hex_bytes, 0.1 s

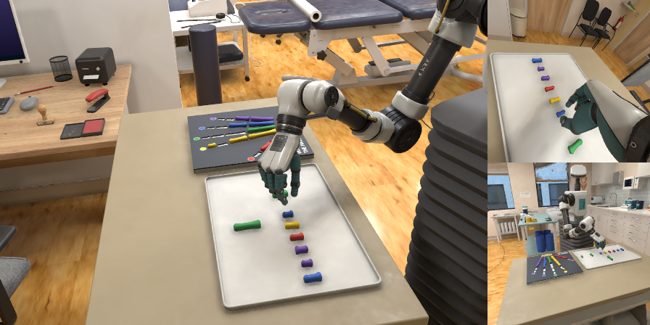R 68 599 832, 15 98 -12, -65 0 -76, 11, tips 15 28 124, 15 65 125, 6 43 75, -10 40 66, -22 39 60. Base. Camera 1458, -3 52 85, 100 6 0

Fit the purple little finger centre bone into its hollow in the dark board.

8998DC81C8447F9688E3E800800800800800800800800800800800800800800800800800800
